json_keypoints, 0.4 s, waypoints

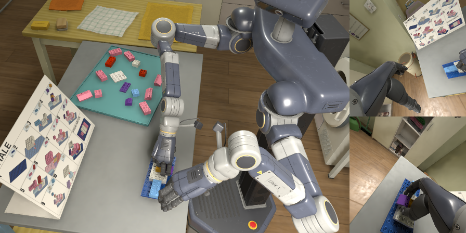R 402 167 46, 2 1 -100, 32 95 2, 30, tips 14 23 124, 24 68 125, 7 68 125, -10 43 56, -22 41 51. L 391 405 280, 0 0 -100, -100 0 0, 96, tips 15 12 123, 21 -106 124, 4 -106 125, -13 -107 122, -28 -104 102. Base. Camera 508 793 1034, -13 -66 -74, -99 13 5
{"right": {"points": [400.2, 165.4, 166.0, 394.2, 143.1, 45.7, 409.9, 190.5, 46.4], "thumb": [14.5, 23.0, 124.0], "index": [23.7, 67.9, 125.3], "middle": [6.7, 68.0, 125.1], "ring": [-9.9, 43.1, 56.2], "little": [-21.7, 41.4, 51.2]}, "left": {"points": [391.2, 405.4, 400.3, 332.9, 405.0, 280.5, 448.9, 405.0, 280.1], "thumb": [15.1, 12.0, 123.1], "index": [21.1, -105.7, 124.2], "middle": [4.0, -106.2, 125.3], "ring": [-12.5, -106.9, 121.5], "little": [-28.1, -104.4, 102.2]}, "base": [0.0, 0.0, 0.000]}

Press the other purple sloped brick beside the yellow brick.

{"right": {"points": [403.8, 153.7, 198.0, 396.2, 126.4, 77.6, 414.8, 183.8, 78.5], "thumb": [14.5, 19.6, 124.0], "index": [23.6, 74.3, 125.3], "middle": [6.7, 74.5, 125.1], "ring": [-9.9, 42.5, 60.4], "little": [-21.7, 40.2, 54.8]}, "left": {"points": [391.2, 405.3, 400.4, 332.8, 404.9, 280.7, 448.8, 404.9, 280.2]}}
